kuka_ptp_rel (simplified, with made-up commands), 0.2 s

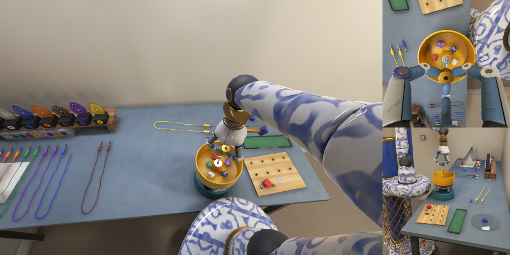R joints -38 -8 -5 124 -1 64 -134, 310 155 272, 0 -1 -100, -97 23 0, 25, tips 0 -21 132, 18 10 132, -17 10 131. Torso joints 586. Base. Head 19 52. Camera 11 176 753, 58 20 -79, 32 -95 0

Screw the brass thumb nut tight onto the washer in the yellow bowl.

PTP_REL {A1 -0.93, A2 0.22, A3 0.45, A4 0.11, A5 0.17, A6 -0.42, A7 -3.76}
GRIP(10.4)
